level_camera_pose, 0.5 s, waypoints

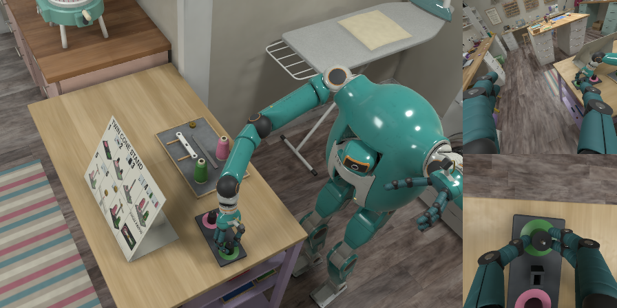R 94 1361 780, 9 92 -37, -82 -14 -56, 28, tips 0 -23 145, 12 21 147, -12 22 146. L 501 892 647, -87 37 -32, -23 28 93, 126, tips 0 75 145, 12 -74 147, -12 -74 147. Base. Camera 2207, 6 75 66, 100 -7 0
R524840445509592463418486444028t500500500i500500500m500500500 L625723412413537468477528593126t500500500i500500500m500500500 B500500500

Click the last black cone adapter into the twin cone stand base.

R524841445510592463418486444035t500497500i500505500m500504500 L625723412413538468477528593126
